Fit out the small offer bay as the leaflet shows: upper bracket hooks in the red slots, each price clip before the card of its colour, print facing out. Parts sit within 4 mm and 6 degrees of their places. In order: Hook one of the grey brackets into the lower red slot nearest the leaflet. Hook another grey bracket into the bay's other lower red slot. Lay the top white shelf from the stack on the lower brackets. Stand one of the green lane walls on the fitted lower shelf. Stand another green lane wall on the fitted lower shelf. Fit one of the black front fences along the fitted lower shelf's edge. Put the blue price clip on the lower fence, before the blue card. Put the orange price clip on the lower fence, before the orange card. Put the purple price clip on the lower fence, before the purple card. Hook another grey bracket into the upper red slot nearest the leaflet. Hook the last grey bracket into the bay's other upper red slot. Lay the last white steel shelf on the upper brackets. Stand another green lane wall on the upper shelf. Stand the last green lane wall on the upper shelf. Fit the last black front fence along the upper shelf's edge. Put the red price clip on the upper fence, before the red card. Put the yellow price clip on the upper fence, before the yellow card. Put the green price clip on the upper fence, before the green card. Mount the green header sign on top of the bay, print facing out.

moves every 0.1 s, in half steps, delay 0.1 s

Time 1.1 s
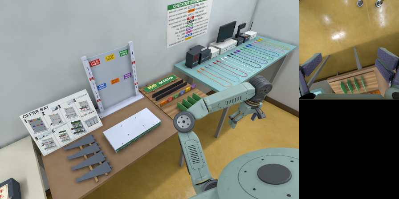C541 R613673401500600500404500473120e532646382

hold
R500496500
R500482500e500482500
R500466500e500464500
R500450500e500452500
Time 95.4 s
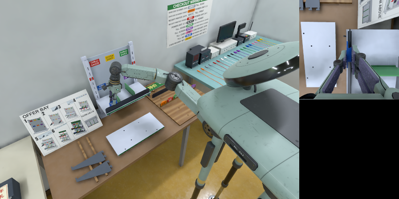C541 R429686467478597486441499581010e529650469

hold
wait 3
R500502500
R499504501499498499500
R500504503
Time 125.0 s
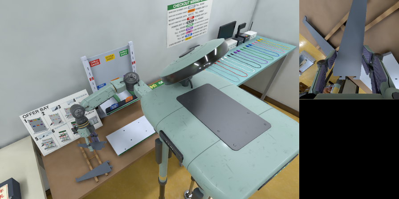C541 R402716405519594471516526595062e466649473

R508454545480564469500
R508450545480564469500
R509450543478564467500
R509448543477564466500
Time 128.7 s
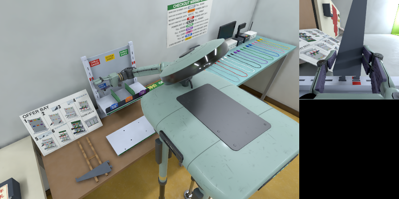C541 R406662479419500442500400500062e540641488

R493498507
R492500509
R491500510
R493500510
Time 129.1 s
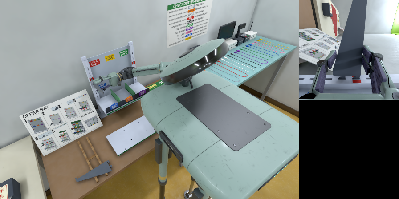C541 R405661481419500442500400501062e538642489

R495500509
R495504506
R497508503
R500512500
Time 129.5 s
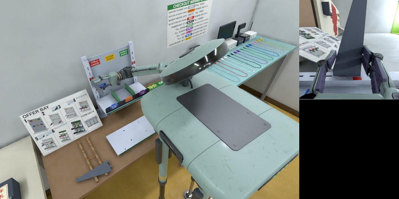C541 R404662483419500442500400501062e537642489

R500512500
R500512500
hold
hold
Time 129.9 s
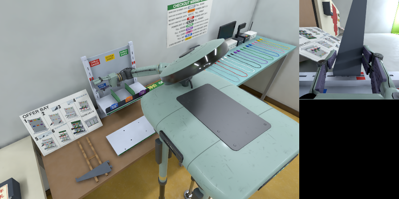C541 R404664483419499442500400501062e537644490

hold
R501504501499500499512
hold
R503504503
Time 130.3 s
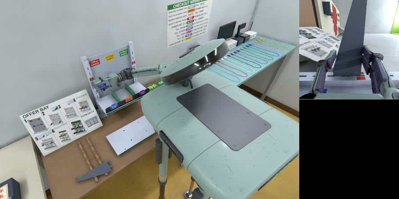C541 R404664483419499442500400501064e537644490

R507500501
R527500497e522484490
R549498487e543484485
R567500458504496501500e564482477
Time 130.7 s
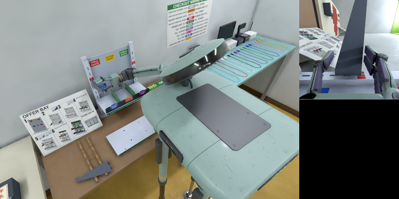C541 R407665483419499442500400501074e539644490

R575502428510490507500
R571508424524480516500
R563512439538468526500
R560518449550458531500
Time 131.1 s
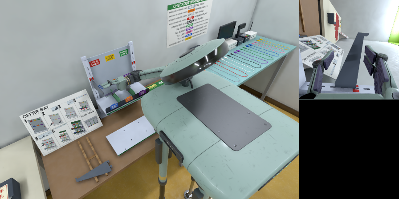C541 R422666470424501435507401490074e551642485

R557520454553454534500
R556520456553454534500
R556522456554452535500
R553522456553452537500
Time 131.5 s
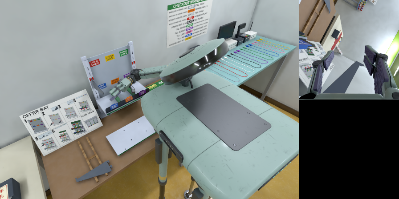C541 R433670461445512417537415463074e552644486

R550522453552452538500e495510506
R543522450549454538500e493524510
R534520447546454539500e491520510
R525522442543452542500
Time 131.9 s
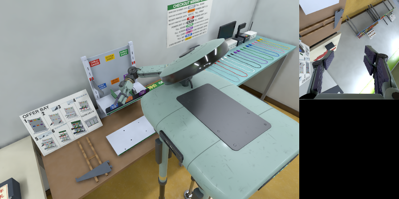C541 R443674451467531411570444455074e551646487

R519522439541452545500
R511522434538452545500
R506522430535450545500
R496522427531450546500
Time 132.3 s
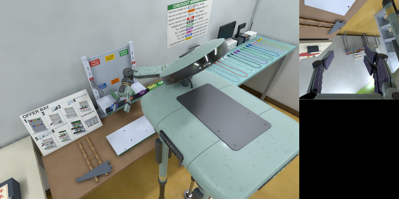C541 R446678438484549414594482472074e547649489

R490522424528448547500
R483520423525448547500
R477522420525446547500
R473526419524444548500
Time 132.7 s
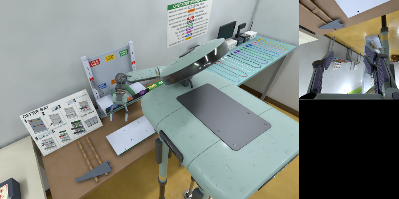C541 R444683423497562422598517509074e536651492

R470528419524444545500
R469530424524444543500
R465534425524442543500
R462536431525442541500
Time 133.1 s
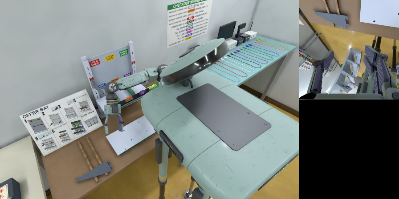C541 R438689407505575434577540550074e515651493

R459538431525440541500
R457540434526440540500
R454544437526442537500
R450548439527440535500
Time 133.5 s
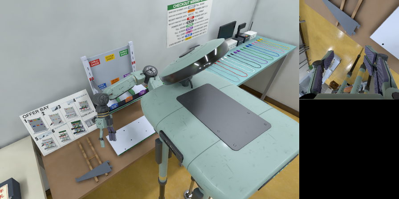C541 R430697393507587451534544583074e492649488

R449550440527440535500
R447550442529438534500
R446550443530438535500
R445550445530440535500
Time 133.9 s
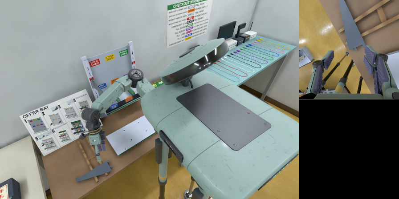C541 R419707380503596471485529595074e470646475

R448548448527442533500
R455540454523452529500
R467528468518464522500
R482516484509482514500
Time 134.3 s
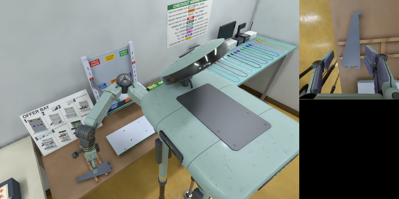C541 R409716369490599487446505584074e455644460

R493506496503494505500
hold
hold
R508526510505502491500
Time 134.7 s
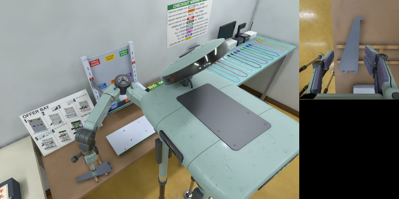C541 R408717368487599489441501581074e452643456

R517554518512502484500
R519572520515500481500
R517568518513500485500
R513562512509500490500
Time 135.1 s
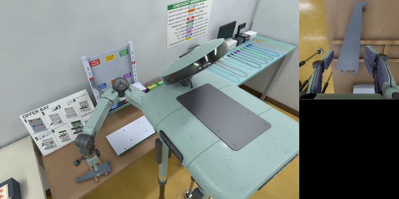C541 R411728371497600497442501581074e450646454

R506548505
R501530501
hold
hold
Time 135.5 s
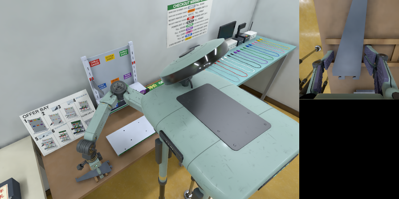C541 R412737372500600500442500581074e447651452

R499498499500500500477
hold
R500500500
hold
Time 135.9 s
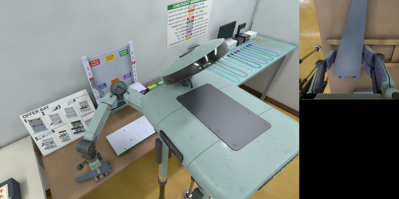C541 R412737372500600500442500581063e447651452

hold
hold
hold
hold
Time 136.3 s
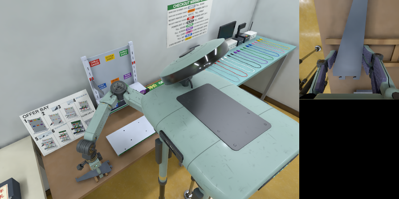C541 R412737372500600500442500581062e447651452

R502476504
R505454512497498500500
R518442537487490502500
R533444565479480503500
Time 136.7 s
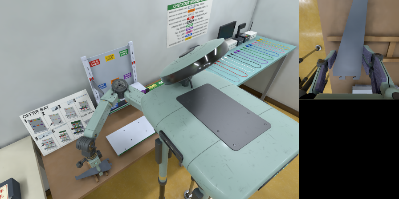C541 R413731374500600498441501581062e449649454

R546448590473474503500
R554448605470470503500
R555448609469470504500e651552619
R557446610468468506500
